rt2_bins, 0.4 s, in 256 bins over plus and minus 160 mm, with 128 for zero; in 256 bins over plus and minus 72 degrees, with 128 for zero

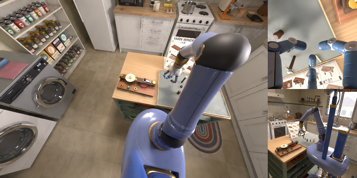R 482 -50 123, 0 0 -100, 88 48 0, 29, tips 0 -22 133, 19 11 133, -19 11 133. Base. Camera 6 163 712, 49 9 -87, 18 -98 0

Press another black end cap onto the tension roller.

0 138 48 113 128 128 105 203 128 128 128 128 128 128 128 128 128 128 128 128
